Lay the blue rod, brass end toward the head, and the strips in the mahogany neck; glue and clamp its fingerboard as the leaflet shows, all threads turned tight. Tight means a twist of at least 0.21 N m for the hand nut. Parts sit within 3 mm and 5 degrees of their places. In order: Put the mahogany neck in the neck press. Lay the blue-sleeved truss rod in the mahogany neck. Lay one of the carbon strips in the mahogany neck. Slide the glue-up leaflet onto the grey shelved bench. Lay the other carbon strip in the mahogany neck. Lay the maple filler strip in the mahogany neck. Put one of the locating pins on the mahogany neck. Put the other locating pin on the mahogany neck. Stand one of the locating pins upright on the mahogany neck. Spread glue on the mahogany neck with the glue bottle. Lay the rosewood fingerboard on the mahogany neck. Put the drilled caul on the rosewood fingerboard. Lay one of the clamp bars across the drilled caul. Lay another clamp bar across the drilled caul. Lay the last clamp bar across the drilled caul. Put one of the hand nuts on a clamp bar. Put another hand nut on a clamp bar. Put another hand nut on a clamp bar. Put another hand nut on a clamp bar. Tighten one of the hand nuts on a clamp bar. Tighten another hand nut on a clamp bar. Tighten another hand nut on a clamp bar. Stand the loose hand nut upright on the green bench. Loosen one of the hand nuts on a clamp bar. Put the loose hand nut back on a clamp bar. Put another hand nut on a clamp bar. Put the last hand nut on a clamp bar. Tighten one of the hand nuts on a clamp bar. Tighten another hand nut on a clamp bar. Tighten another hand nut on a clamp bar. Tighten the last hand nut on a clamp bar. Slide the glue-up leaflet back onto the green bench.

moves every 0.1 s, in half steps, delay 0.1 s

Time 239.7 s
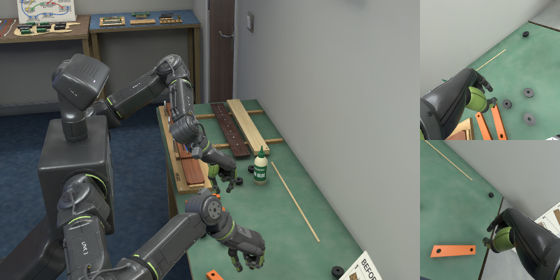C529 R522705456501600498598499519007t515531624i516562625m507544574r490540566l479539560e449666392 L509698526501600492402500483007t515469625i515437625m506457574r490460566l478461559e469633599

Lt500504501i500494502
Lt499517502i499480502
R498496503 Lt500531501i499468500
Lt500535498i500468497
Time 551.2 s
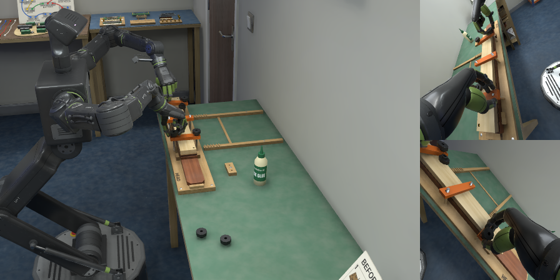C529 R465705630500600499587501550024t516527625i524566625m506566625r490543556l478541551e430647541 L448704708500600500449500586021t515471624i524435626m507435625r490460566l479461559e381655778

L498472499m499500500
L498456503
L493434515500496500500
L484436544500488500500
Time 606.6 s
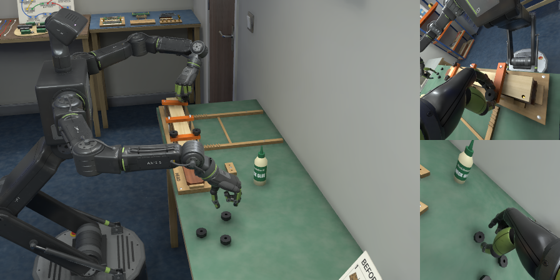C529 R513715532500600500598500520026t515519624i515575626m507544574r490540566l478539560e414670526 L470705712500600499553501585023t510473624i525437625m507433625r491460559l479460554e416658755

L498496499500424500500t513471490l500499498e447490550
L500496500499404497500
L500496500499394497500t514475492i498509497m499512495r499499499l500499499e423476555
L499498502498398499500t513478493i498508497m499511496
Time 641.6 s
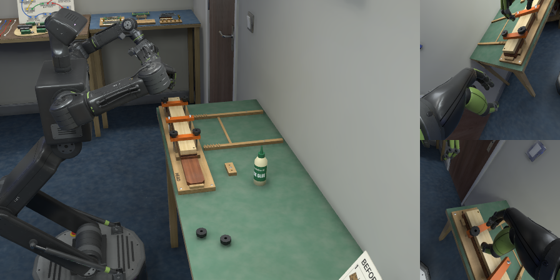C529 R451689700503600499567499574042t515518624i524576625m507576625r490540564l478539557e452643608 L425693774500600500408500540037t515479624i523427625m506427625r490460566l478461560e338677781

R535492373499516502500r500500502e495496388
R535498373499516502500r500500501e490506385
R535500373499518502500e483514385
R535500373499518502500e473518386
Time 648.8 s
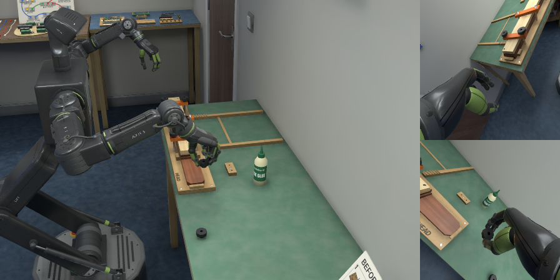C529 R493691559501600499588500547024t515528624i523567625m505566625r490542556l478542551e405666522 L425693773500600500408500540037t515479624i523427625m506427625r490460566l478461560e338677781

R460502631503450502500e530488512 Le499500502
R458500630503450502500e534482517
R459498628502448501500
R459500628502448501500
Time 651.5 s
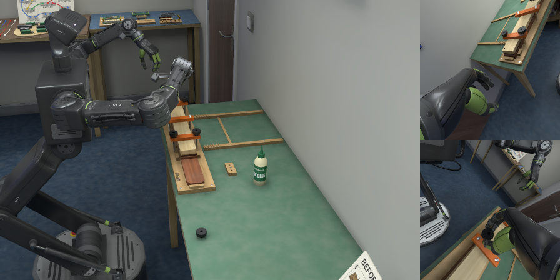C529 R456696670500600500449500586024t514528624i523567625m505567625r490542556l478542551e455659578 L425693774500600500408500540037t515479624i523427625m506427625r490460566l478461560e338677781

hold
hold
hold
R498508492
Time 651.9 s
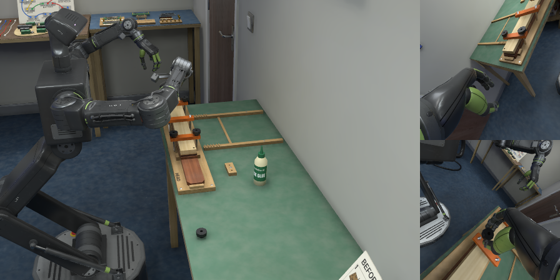C529 R456696670500600500449500586024t514528624i523567625m505567625r490542556l478542551e455659578 L425693774500600500408500540037t515479624i523427625m506427625r490460566l478461560e338677781

R496518488498500499500
R498524489
R499522494
R498516499
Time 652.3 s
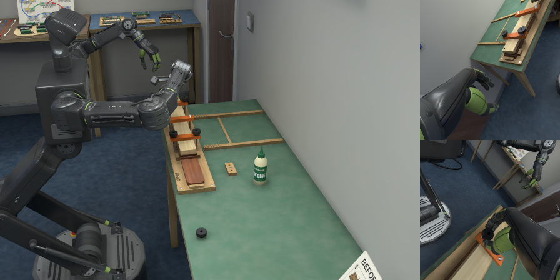C529 R456699668500600499449501586024t514528624i523567625m505567625r490542556l478542551e455661576 L425693774500600500408500540037t515479624i523427625m506427625r490460566l478461560e338677781

R498508499
R498504499
R498504499
R499504502
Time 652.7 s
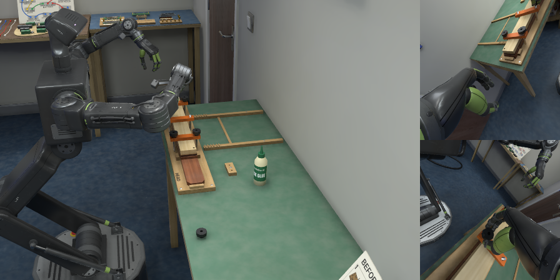C529 R456702668500600499449501586024t514528624i523567625m505567625r490542556l478542551e455662576 L425693774500600500408500540037t515479624i523427625m506427625r490460566l478461560e338677781

R499504502
R500506500
R499506497
R499506497
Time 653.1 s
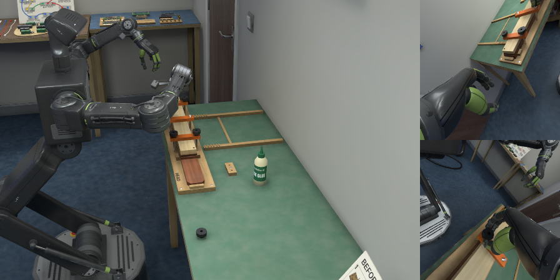C529 R456702669500600499449501586023t514528624i523567625m505566624r490542556l478542551e455663577 L425693774500600500408500540037t515479624i523427625m506427625r490460566l478461560e338677781

hold
hold
R499500497t503526490i498485495m501489496
R499496497
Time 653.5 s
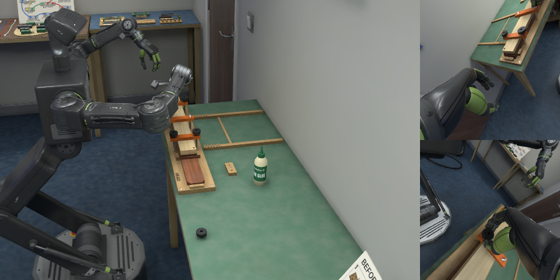C529 R456702669500600499449501586023t514528624i523567625m505566624r490542556l478542551e455663577 L425693774500600500408500540037t515479624i523427625m506427625r490460566l478461560e338677781

R499494497
R499492497
hold
hold
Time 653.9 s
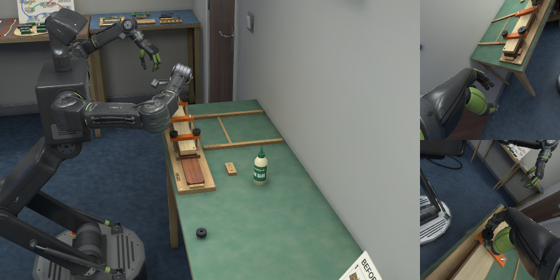C529 R456702669500600499449501586024t514528624i523567625m507567625r490542556l478542551e455662577 L425693774500600500408500540037t515479624i523427625m506427625r490460566l478461560e338677781

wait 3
R499498497502500501500
R499500497
R499502497e500498500
R500502500501500498500e500496500
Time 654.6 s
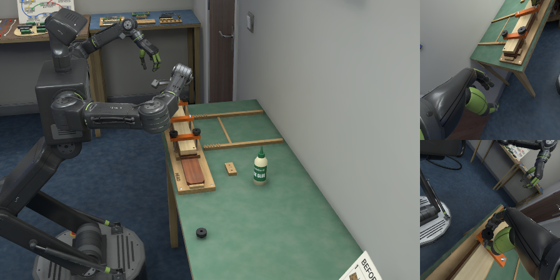C529 R456702669500600500449500586024t514528624i523567625m507567625r490542556l478542551e455663577 L425693774500600500408500540037t515479624i523427625m506427625r490460566l478461560e338677781

R498502499e500498500
R498502496
R500500496
R501500498
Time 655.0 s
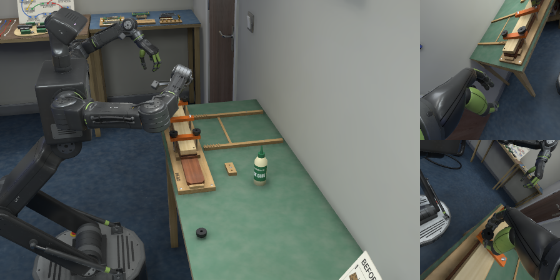C529 R456702669500600500449500586024t514528624i523567625m507567625r490542556l478542551e455662576 L425693774500600500408500540037t515479624i523427625m506427625r490460566l478461560e338677781

R500500500
R499500502
R497498501
R496496500
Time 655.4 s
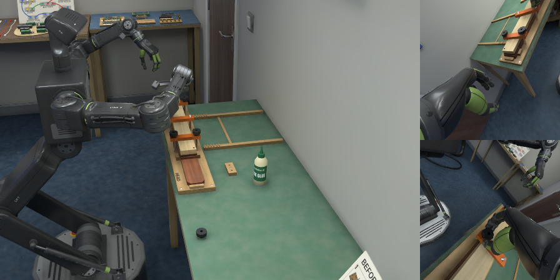C529 R456703669500600500449500586024t514528624i523567625m507567625r490542556l478542551e455663577 L425693774500600500408500540037t515479624i523427625m506427625r490460566l478461560e338677781

R494496498
Rt504527490
R495498497
R496498495
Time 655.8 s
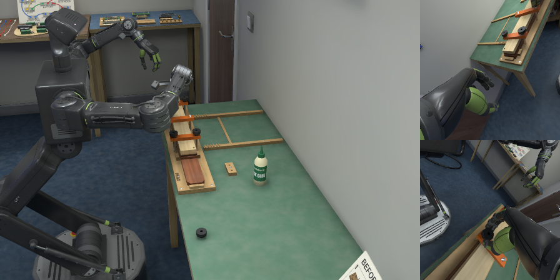C529 R456703669500600500449500586024t514528624i523567625m507567625r490542556l478542551e455662577 L426693774500600500408500540037t515479624i523427625m506427625r490460566l478461560e338677781

R499498494
hold
R498498499
R499498502
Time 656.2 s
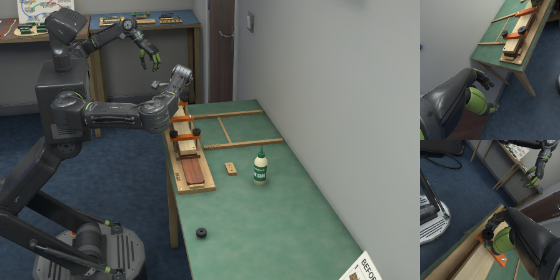C529 R456703669500600500449500586024t514528624i523567625m507567625r490542556l478542551e455663576 L425693774500600500408500540037t515479624i523427625m506427625r490460566l478461560e338677781

R498500499
R498502499
R497502498
hold
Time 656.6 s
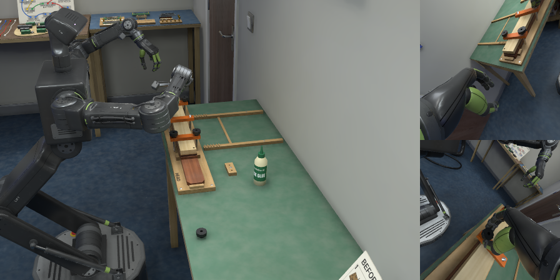C529 R456703669500600500449500586024t514528624i523567625m507567625r490542556l478542551e455663577 L425693774500600500408500540037t515479624i523427625m506427625r490460566l478461560e338677781

hold
R498502499t505525491i498487496m499490496
R498504496500506500500t505522493i499489497m499491497
R498504496500540500500t504519494i499490497m499493498
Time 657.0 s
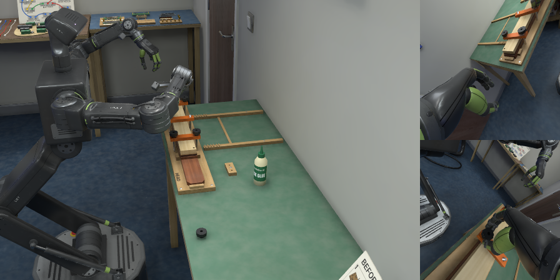C529 R456704669500600500449500586024t515528624i523567625m507566625r490542556l478542551e455663577 L425693774500600500408500540037t515479624i523427625m506427625r490460566l478461560e338677781

R497500498500576500500t504517496i499491498m500494499e480452457
R496500495502586501500t503516496i499492498
R496500495502582501500t503515496m500495498e477436476
R497500498502578501500
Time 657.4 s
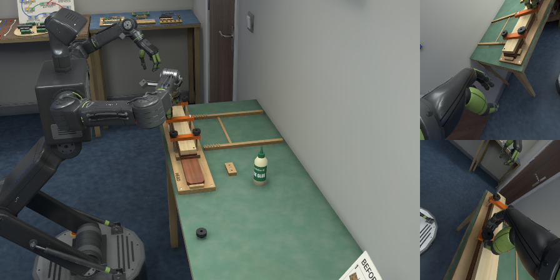C529 R456704669501600500498500600025t515528624i524567625m507567625r490542556l478542551e452656570 L425693774500600500408500540037t515479624i523427625m506427625r490460566l478461560e338677781

R497500498500576500500t504514496
R495500497500576500500e500476519
R498498496500574500500t504513496i498492498e513510525
R498496496500550500500t503513497e515522521
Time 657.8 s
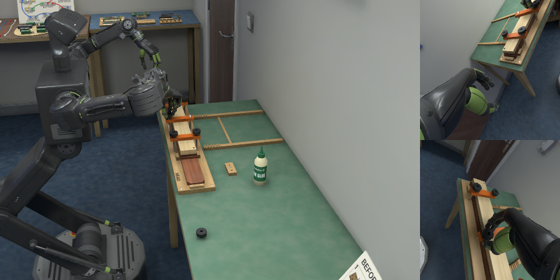C529 R456704669501600499552500586025t515528624i524568625m506568625r490542556l478542551e449646570 L425693774500600500408500540037t515479624i523427625m506427625r490460566l478461560e338677781

R498492496
hold
Re502506501
hold
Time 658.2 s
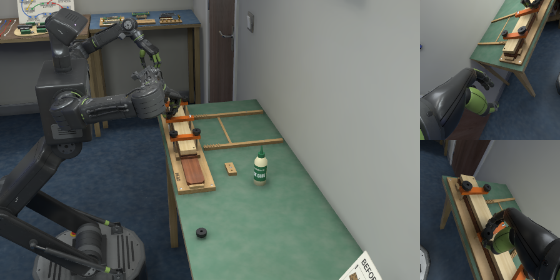C529 R456704669500600499564501577025t516528624i523569625m506568625r490542556l478542551e451649573 L426693774500600500408500540037t515479624i523427625m506427625r490460566l478461560e338677781

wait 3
R498496499t501507498i500495499m500497499
R498498499t500501500i500499500m500499500
Rt500498500i500502500m500502500
Rt500496500i500504500m500504500
Rt500496500i500504500m500504500
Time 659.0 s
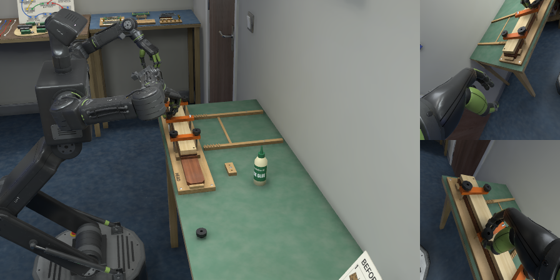C529 R456704669501600499564501577028t516527624i524570626m506569625r490542556l478542551e451650573 L425693774500600500408500540037t515479624i523427625m506427625r490460566l478461560e338677781

R499500497t500496500
R499498497t500497500i500501500r500498503l500499501
R499488497i500499500r500498506l501498505
R499472497i500499500l500499504
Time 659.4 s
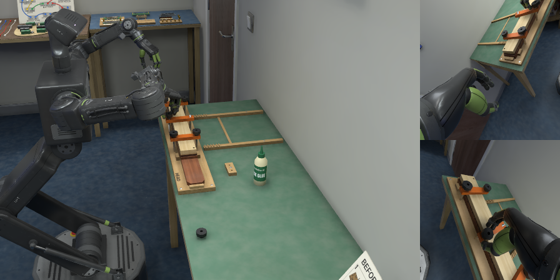C529 R456704669500600499564501577036t515522624i524573626m506573625r490542557l478541551e451650573 L425693774500600500408500540037t515479624i523427625m506427625r490460566l478461560e338677781

R499448494l500499503
R501430484500502500500t500496500i500504500m500504500r500500502l501498503
R509434449500504500500r500500502l501499503
R518452412500504500500i500503500r500500502e461494416
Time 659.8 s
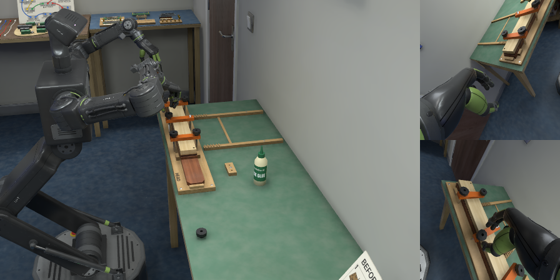C529 R456694668501600499564501577038t515521624i524573626m507574625r490540562l478539556e449646571 L425693774500600500408500540037t515479624i523427625m506427625r490460566l478461560e338677781

R524474387502504501500r500500502e449512397
R526492377500504500500r500500502l500500502e441528394
R527500375500506500500e434538402
R526500377500506500500r500500501e427540409
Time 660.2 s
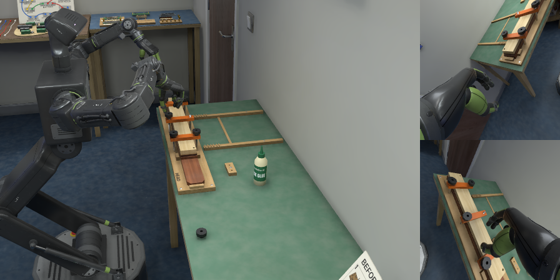C529 R462688646500600500567500574044t515518624i524576626m507577625r490540565l479539559e439648550 L425693773500600500408500540037t515479624i523427625m506427625r490460566l478461560e338677781

R525498378499506502500
R526498377499506502500
R527500375
R529498376500506500500
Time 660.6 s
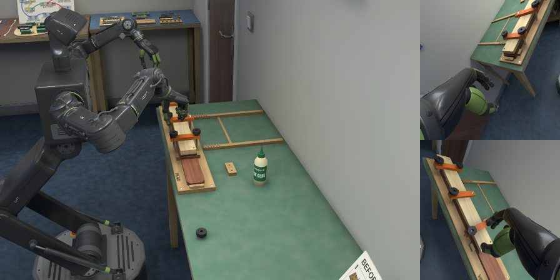C529 R468688619500600500570500571044t515518624i524576626m507577625r490540566l478539560e423657532 L425693774500600500408500540037t515479624i523427625m506427625r490460566l478461560e338677781

R529498376498506499500
R527500375497506501500
R527500375500506500500
R527500378500506500500
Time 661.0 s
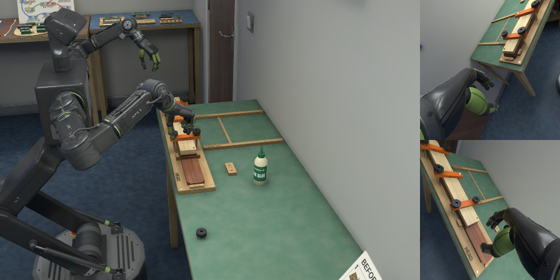C529 R474688593500600500573500569044t515518624i524576626m507577625r490540566l478539560e408664523 L425693773500600500408500540037t515479624i523427625m506427625r490460566l478461560e338677781

R527498378500506500500
R527498378497506501500
R529502376497508501500
R529504376500508500500
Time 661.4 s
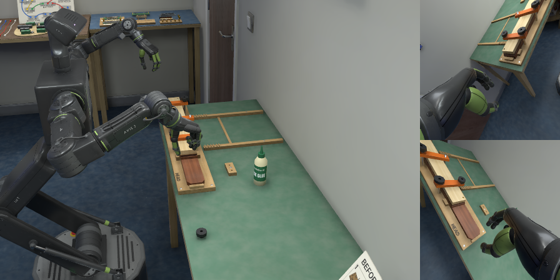C529 R480687566500600501576500565044t515518624i524576626m507577625r490540566l478539560e400668520 L425693773500600500408500540037t515479624i523427625m506427625r490460566l478461560e338677781

R526502377500506500500
R526500379500506500500
R528500381498506499500
R530506382497506501500
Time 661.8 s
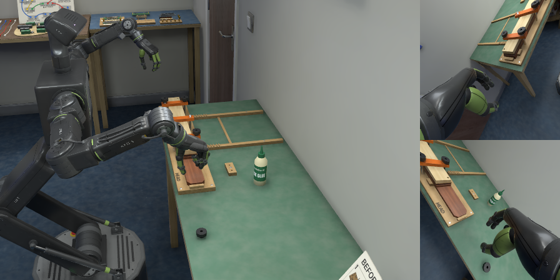C529 R486688539500600502579499561044t515518624i524576626m507577625r490540566l478539560e400668520 L425692773500600500408500540037t515479624i523427625m506427625r490460566l478461560e338677781

R525528393497506501500
R521554411498506499500e526492512
R514580440
R508592469498502499500
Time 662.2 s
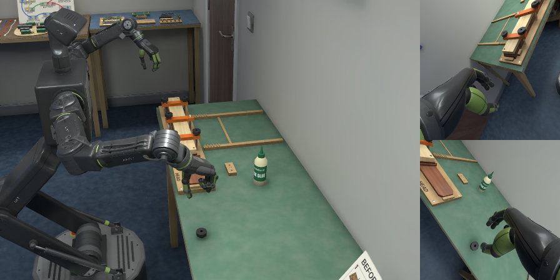C529 R492694516500600502581499558044t515518624i524576626m507577625r490540566l478539560e407666523 L425692773500600500408500540037t515479624i523427625m506427625r490460566l478461560e338677781

R502594489
R499582497
R499556502
R499534502
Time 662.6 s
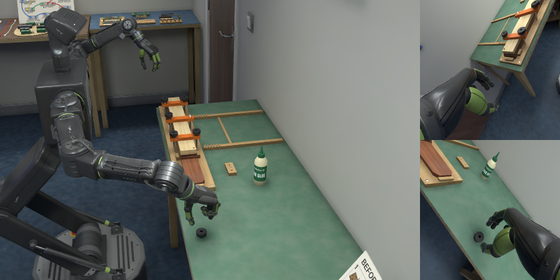C529 R493714512500600502582499557044t515518624i524576626m507577625r490540566l478539560e406669522 L425693773500600500408500540037t515479624i523427625m506427625r490460566l478461560e338677781

R499514502
hold
hold
hold
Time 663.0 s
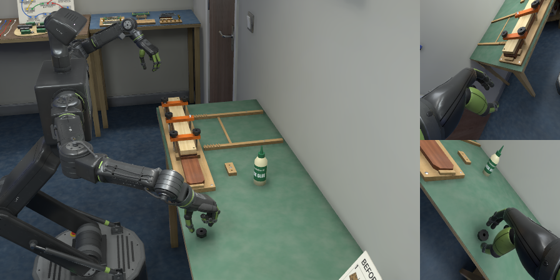C529 R493719512500600502582499557044t515518624i524576626m507577625r490540566l478539560e406669522 L425693773500600500408500540037t515479624i523427625m506427625r490460566l478461560e338677781

hold
R502498504
hold
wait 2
R499502502t500503500i500498500m500498500
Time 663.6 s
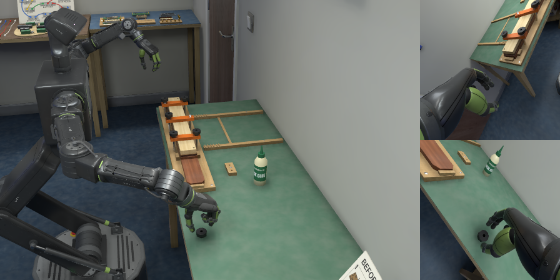C529 R493719513500600502582499557044t515518624i524576626m507577625r490540566l478539560e406669522 L425693773500600500408500540037t515479624i523427625m506427625r490460566l478461560e338677781

R502508501t500507499i500496499m500496499r500500498l501501498
R502520501497500501500t500502500i500498500m500498500r501500500l501500500
R502526501t500498500i500501500r500500501
R502522501i500501500m500501500r500500501l500500501
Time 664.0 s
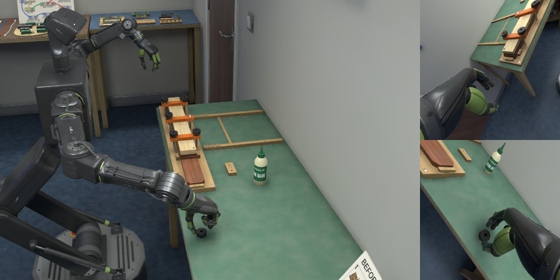C529 R494722513500600501582500557037t515522624i524574625m506574625r490540565l479539559e406670522 L425693773500600500408500540037t515479624i523427625m506427625r490460566l478461560e338677781

R502516501t500504500i500494500m500494500
Rt500502500i500498500m500499500
Rt501512498i500495499m500495498r500500498l500500498
R500498500t500508500i500495500m500495500r499500500l501500500
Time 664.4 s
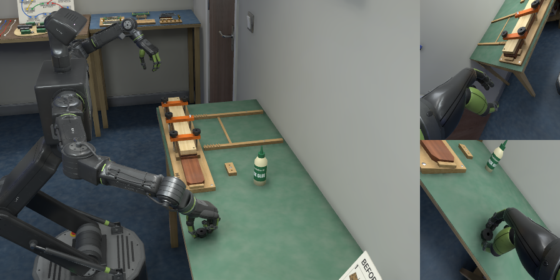C529 R494725513500600501582500557034t515522624i524571625m507571625r490540566l479539560e407670523 L425693773500600500408500540037t515479624i523427625m506427625r490460566l478461560e338677781

Rt499502501i500496501m500496501r500500501l500500501
Rt499497501i500501500m500501501r500500501l500500501
Rt501510497i499496498m500497498r500500499l500500499
Rt503523493i499491497m499492496r500500497l501500497
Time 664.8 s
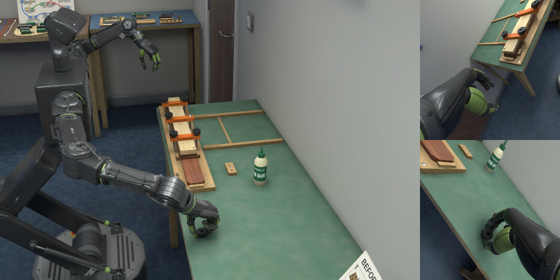C529 R494725513500600501582500557029t515525625i524569625m507569625r490540566l479539560e407670523 L425693773500600500408500540037t515479624i523427625m506427625r490460566l478461560e338677781

R499496502t503530490i498484496m499485495
R499486502t502527490r500500497l501500497
R500472500i498483495r500500497
R500448500m500487495l500500498
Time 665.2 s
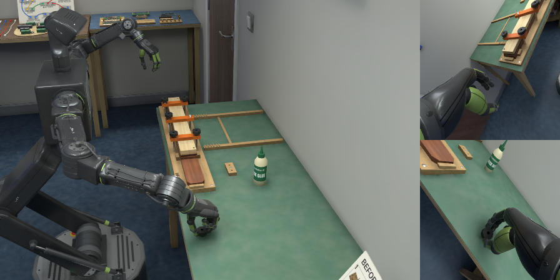C529 R494724513500600501582500557023t515529624i524568625m506567625r490540562l479539556e407670523 L425693773500600500408500540037t515479624i523427625m506427625r490460566l478461560e338677781

R499424502r500500497l500500498
R498406503l500501498
R498398511500498500500
R498404534500492500500t502525491i498485496m499488495r500501497l500501498
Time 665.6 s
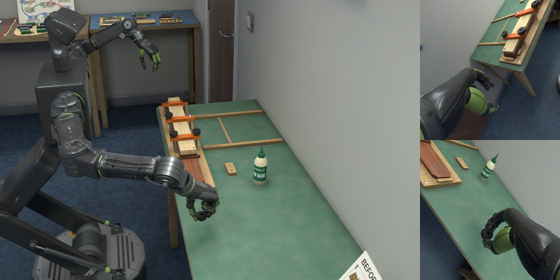C529 R494707513500600501582499557023t515529624i524568625m506566625r490540559l479540554e406668523 L425692773500600500408500540037t515479624i523427625m506427625r490460566l478461560e338677781

R495416561500482500500
R493442590499472502500
R491470612499466502500t503524492i498486496m500489496r500501499l500501499
R490488624500464500500t503523492
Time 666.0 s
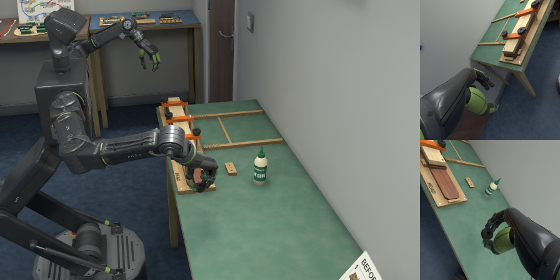C529 R492692528500600500572500569023t515529624i524568625m506566625r490541557l478540552e408666523 L425692773500600500408500540037t515479624i523427625m506427625r490460566l478461560e338677781

R489498626502462501500r500501499l500501499
R488500627502462501500t502522492i498487496r499501499e514494509
R490500628502462501500e520490510
R491498627503460499500
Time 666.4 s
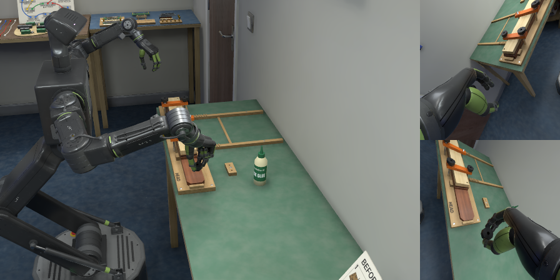C529 R489691555500600499550501587023t515529624i524568625m506566625r490542556l478542551e409666524 L425692773500600500408500540037t515479624i523427625m506427625r490460566l478461560e338676781

R489500626502460501500
R489502626502460501500t503524491i498486496r500501500
R491500627502460501500
R490500624500458500500
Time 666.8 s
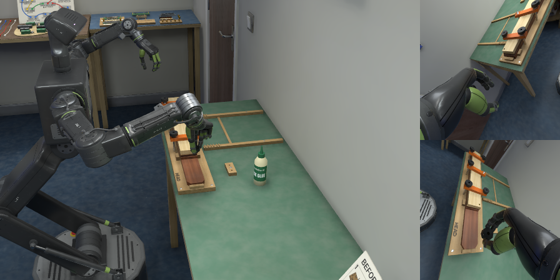C529 R487691582500600500522501598023t515529624i523568625m506566625r490543556l478542551e418664528 L425693773500600500408500540037t515479624i523427625m506427625r490460566l478461560e338676781

R489498623501458498500e563484547
R488498625503458499500
R489498623502458501500
R489500626502456501500
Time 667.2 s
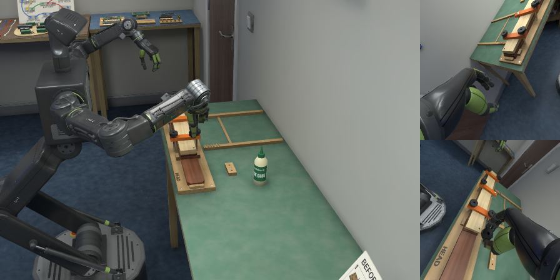C529 R484691609500600499490501600023t515529624i523568625m506566625r490543556l478542551e431661538 L425693773500600500408500540037t515479624i523427625m506427625r490460566l478461560e338677781

R490500624500454500500t502525491m500488495e569492586
R489498623501454498500e565488595
R486498624501454498500e559488606
R486498624500454500500
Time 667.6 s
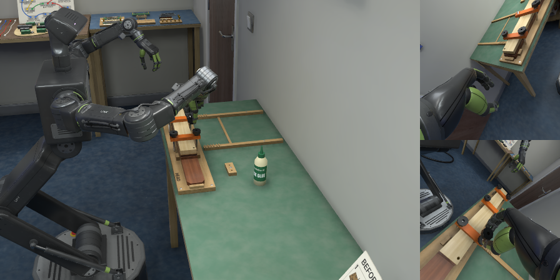C529 R482691636500600499457500590023t515529624i523568625m506566625r490543556l478542551e447660557 L426693774500600500408500540037t515479624i523427625m506427625r490460566l478461560e338676781

R489496623500454500500
R489498618502456501500
R489500611503458499500e519494635
R489506588501466498500e507494613
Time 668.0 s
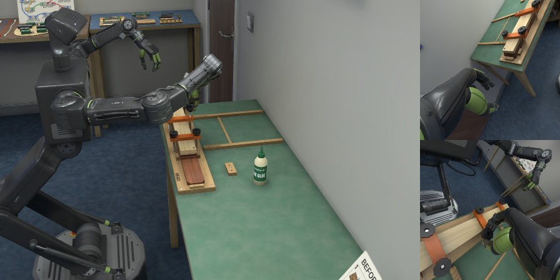C529 R479692663499600500429500571023t515529624i523568625m506566625r490543556l478542551e456659586 L425693774500600500408500540037t515479624i523427625m506427625r490460566l478461560e338677781

R490510560501476498500e500500583
R495516527
R498518506
hold
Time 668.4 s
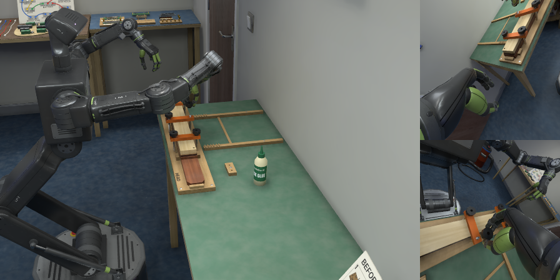C529 R478694675500600500420500560023t515529624i523568625m506566625r490543556l478542551e457659603 L425693774500600500408500540037t515479624i523427625m506427625r490460566l478461560e338677781

hold
hold
hold
hold
